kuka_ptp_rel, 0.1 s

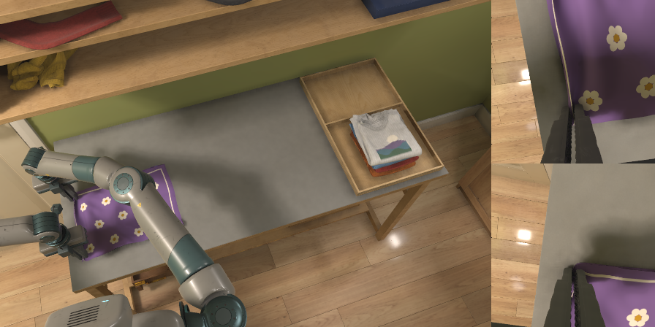R joints 94 -15 -109 45 -74 81 -123, 683 155 814, 0 -6 -100, 3 -100 6, 5. L joints 108 36 -119 129 90 -64 90, 461 151 814, -1 -5 -100, 2 -100 5, 6. Torso joints 595. Base. Camera -116 -239 2191, 47 -14 -87, -30 -95 -1

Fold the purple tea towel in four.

R: PTP_REL {A1 -0.01, A2 -0.02, A3 0.00, A4 -0.07, A5 0.00, A6 0.01, A7 -0.05}
R: GRIP(6.8)
L: GRIP(7.0)
